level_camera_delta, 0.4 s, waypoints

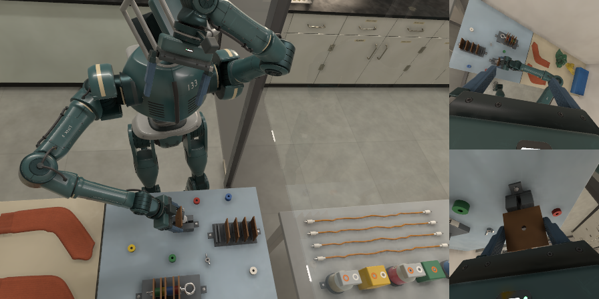R -41 1078 391, 56 83 7, -12 0 99, 76. L -53 499 471, -20 83 -52, -93 -33 -18, 110. Base. Camera 1153, 10 83 55, 99 -12 0

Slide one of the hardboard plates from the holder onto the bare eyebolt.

R499481500498497500490 L500500500 B500500500
